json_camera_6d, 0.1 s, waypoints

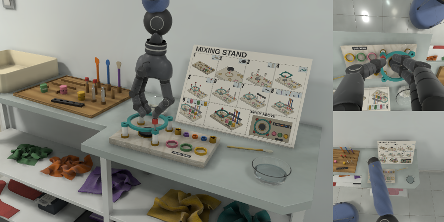R -46 -1 974, -9 90 42, -87 -28 41, 13, tips 0 -17 175, 15 19 178, -15 18 178. Base. Camera 518, 3 -92 -40
{"arm": {"position": [-0.046, -0.001, 0.974], "rotation": [-0.482, 0.329, -0.812, -0.871, -0.275, 0.406], "gripper": 0.013, "thumb": [0.000, -0.017, 0.175], "index": [0.015, 0.019, 0.178], "middle": [-0.015, 0.018, 0.178]}, "base": [0.000, 0.000, 0.000]}

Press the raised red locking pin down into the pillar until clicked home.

{"arm": {"position": [-0.047, 0.020, 0.983], "rotation": [-0.482, 0.328, -0.813, -0.871, -0.278, 0.405], "gripper": 0.016, "thumb": [0.000, -0.021, 0.177], "index": [0.015, 0.018, 0.178], "middle": [-0.015, 0.019, 0.178]}, "base": [0.000, 0.000, -0.001]}
